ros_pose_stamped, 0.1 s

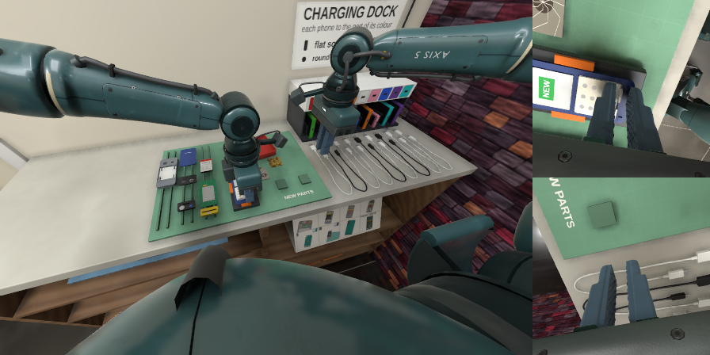R 425 -259 107, 1 0 -100, 100 1 1, 12. L 376 -48 41, 0 -1 -100, -100 -1 0, 12. Base. Head -15 47. Camera 106 -21 394, 65 -18 -74, -26 -97 0
right_pose: {position: {x: 0.4250, y: -0.2586, z: 0.1074}, orientation: {x: 0.704, y: 0.710, z: 0.004, w: 0.003}}
right_gripper: {position: 0.0120}
left_pose: {position: {x: 0.3762, y: -0.0484, z: 0.0407}, orientation: {x: 0.711, y: -0.703, z: 0.004, w: 0.006}}
left_gripper: {position: 0.0120}
base: {forward: 0.0000, left: 0.0000, turn_left: 0.000}
head: {pan: -0.263, tilt: 0.828}

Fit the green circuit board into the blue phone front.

left_pose: {position: {x: 0.3762, y: -0.0484, z: 0.0497}, orientation: {x: 0.711, y: -0.703, z: 0.004, w: 0.006}}
base: {forward: -0.0001, left: -0.0002, turn_left: 0.000}
